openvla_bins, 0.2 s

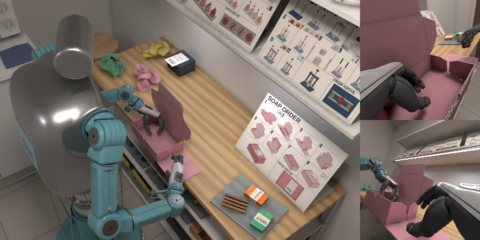R -38 192 1628, -25 -15 96, 44 -90 -2, 48, tips 15 15 124, 21 78 125, 4 79 126. L -118 56 1787, 9 95 31, -99 13 -9, 22, tips 15 -29 124, 21 -66 125, 5 -65 125. Base. Camera 2170, 2 -70 -72

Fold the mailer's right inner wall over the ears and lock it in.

127 135 126 124 147 109 125 128 128 128 128 128 128 128 128 128 133 140 131 128 108 110 58 128 128 128 128 128 128 128 128 128 128 128 128
